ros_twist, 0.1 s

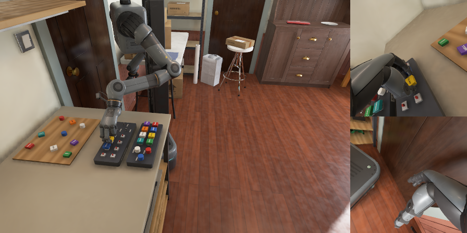R 28 -368 568, -25 1 -97, 97 0 -25, 96, tips 17 -13 122, 29 106 123, 6 107 125, -18 107 121. L 285 581 857, 5 8 -100, -46 -88 -10, 29, tips 16 -23 123, 26 -69 124, 6 -68 123, -13 -42 56. Base. Camera 271 1337 1468, -30 -76 -58, -93 36 1

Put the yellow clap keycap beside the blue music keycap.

right_twist: {linear: {x: 0.000, y: 0.000, z: 0.000}, angular: {x: 0.00, y: 0.00, z: 0.00}}
right_gripper: {position: 0.096}
right_thumb: {thumb_x: 0.000, thumb_y: 0.000, thumb_z: 0.000}
right_index: {index_x: 0.000, index_y: 0.000, index_z: 0.000}
right_middle: {middle_x: 0.000, middle_y: 0.000, middle_z: 0.000}
right_ring: {ring_x: 0.000, ring_y: 0.000, ring_z: 0.000}
left_twist: {linear: {x: 0.000, y: 0.004, z: 0.021}, angular: {x: -0.26, y: 0.14, z: -0.17}}
left_gripper: {position: 0.033}
left_thumb: {thumb_x: 0.000, thumb_y: 0.000, thumb_z: 0.000}
left_index: {index_x: 0.000, index_y: 0.000, index_z: 0.000}
left_middle: {middle_x: 0.000, middle_y: 0.000, middle_z: 0.000}
left_ring: {ring_x: 0.000, ring_y: 0.000, ring_z: 0.000}
cmd_vel: {linear: {x: 0.000, y: 0.000}, angular: {z: 0.00}}
